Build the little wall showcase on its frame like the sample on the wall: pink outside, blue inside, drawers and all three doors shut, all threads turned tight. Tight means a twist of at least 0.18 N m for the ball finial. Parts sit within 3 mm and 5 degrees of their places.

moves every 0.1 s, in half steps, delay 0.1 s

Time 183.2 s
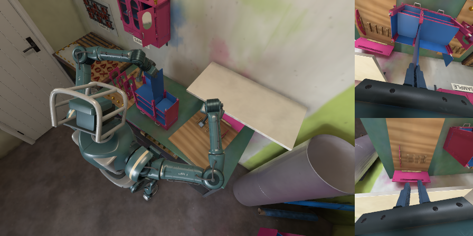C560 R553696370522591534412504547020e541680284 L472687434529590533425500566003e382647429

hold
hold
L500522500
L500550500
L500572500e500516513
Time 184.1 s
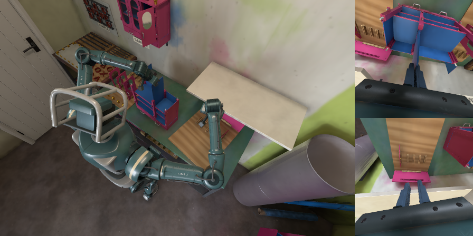C560 R553696370522591534412504547020e541680284 L472707434529590534425500566003e382652433

L499588498
L498588501e518528515
L498588501e519528512
L499580498
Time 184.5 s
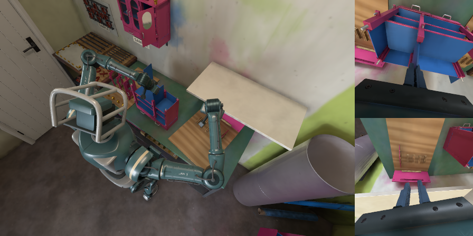C560 R553696370522591534412504547020e541680284 L472726434529589534425500566003e386659437

L499568498
L500544500
L498526501
L498510501
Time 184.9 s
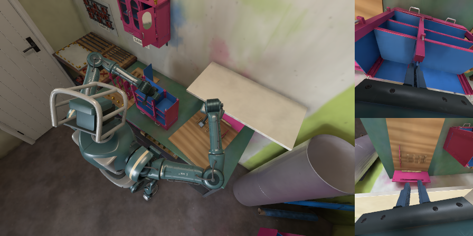C560 R553696370522591534412504547020e541680284 L471741434529590534425500566003e389665439

L500502500
hold
hold
hold
L500502500500500500517
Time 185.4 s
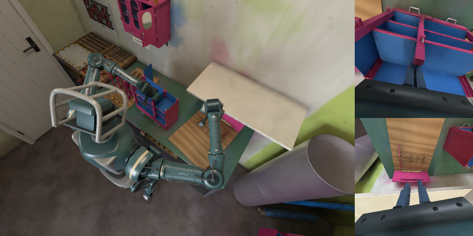C560 R553696370522591534412504547020e541680284 L471742434529590534425500566003e389666439

hold
hold
hold
L496488495
